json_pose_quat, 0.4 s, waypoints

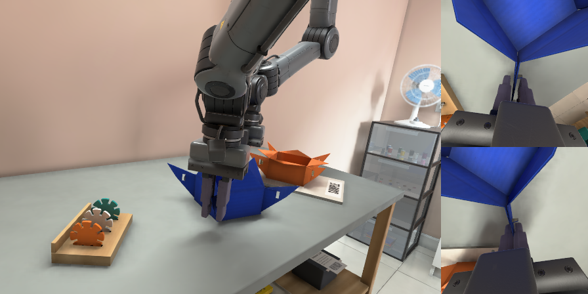R 164 -83 50, 0 1 -100, 100 -4 0, 5. L 167 170 47, 0 0 -100, -100 4 0, 16. Base. Camera 69 624 270, 21 -95 -23, -97 -24 11
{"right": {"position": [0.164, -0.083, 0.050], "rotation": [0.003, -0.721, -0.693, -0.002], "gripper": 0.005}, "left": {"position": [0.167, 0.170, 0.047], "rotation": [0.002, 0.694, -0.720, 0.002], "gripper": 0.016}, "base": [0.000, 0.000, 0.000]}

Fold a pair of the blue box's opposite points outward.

{"right": {"position": [0.164, -0.083, 0.055], "rotation": [0.000, -0.722, -0.692, 0.001], "gripper": 0.016}, "left": {"position": [0.168, 0.170, 0.056], "rotation": [0.000, 0.694, -0.720, 0.000]}}
